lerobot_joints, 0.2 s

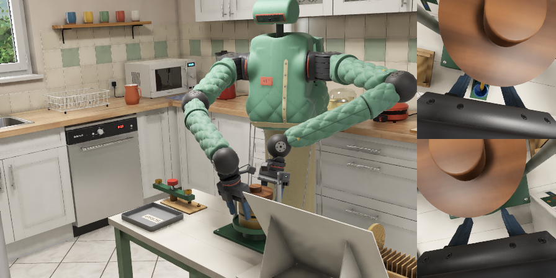R joints 80 1 -97 40 103 -85 -118, 963 95 119, -26 12 -96, 42 91 0, 61. L joints 88 41 -110 101 71 -56 43, 820 158 111, 26 -12 -96, -42 -91 0, 60. Torso joints 741. Base. Camera 2415 627 762, -89 -39 -24, -39 92 -5
{"right_j1.pos": 80.3, "right_j2.pos": 1.2, "right_j3.pos": -96.7, "right_j4.pos": 40.2, "right_j5.pos": 103.4, "right_j6.pos": -84.9, "right_j7.pos": -117.7, "right_grip.pos": 55, "left_j1.pos": 88.1, "left_j2.pos": 40.9, "left_j3.pos": -110.4, "left_j4.pos": 101.3, "left_j5.pos": 71.3, "left_j6.pos": -56.5, "left_j7.pos": 42.9, "left_grip.pos": 55, "t1.pos": 740.7, "forward.pos": 0.0, "left.pos": 0.0, "turn_left.pos": 0.0}

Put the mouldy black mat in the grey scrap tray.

{"right_j1.pos": 79.7, "right_j2.pos": 0.9, "right_j3.pos": -96.6, "right_j4.pos": 40.1, "right_j5.pos": 103.2, "right_j6.pos": -85.0, "right_j7.pos": -117.5, "right_grip.pos": 55, "left_j1.pos": 88.1, "left_j2.pos": 41.2, "left_j3.pos": -110.4, "left_j4.pos": 101.4, "left_j5.pos": 71.3, "left_j6.pos": -56.3, "left_j7.pos": 42.9, "left_grip.pos": 55, "t1.pos": 740.8, "forward.pos": 0.0, "left.pos": 0.0, "turn_left.pos": 0.0}
